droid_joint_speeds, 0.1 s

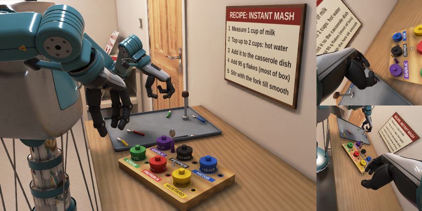R joints 84 93 -78 98 122 -72 -60, 375 -450 303, 0 0 -100, 50 87 0, 28, tips 15 26 125, 24 68 125, 6 69 125. L joints 40 15 -48 118 11 -104 48, 447 62 202, 0 0 -100, -100 8 0, 9, tips 18 -30 107, 18 -64 108, 6 -43 74. Torso joints 385. Base. Camera 516 -1026 530, -7 95 -31, 100 6 -5

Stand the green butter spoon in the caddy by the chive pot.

[0.00, 0.01, 0.01, 0.03, -0.01, 0.00, 0.03, 0.71, 0.000, 0.000, 0.000, 0.000, 0.000, 0.000, 0.000, 0.000, 0.000, -0.01, 0.02, 0.01, 0.02, 0.01, 0.00, 0.00, 0.91, 0.000, 0.000, 0.000, 0.000, 0.000, 0.000, 0.000, 0.000, 0.000, 0.000, 0.000, 0.000, 0.00]
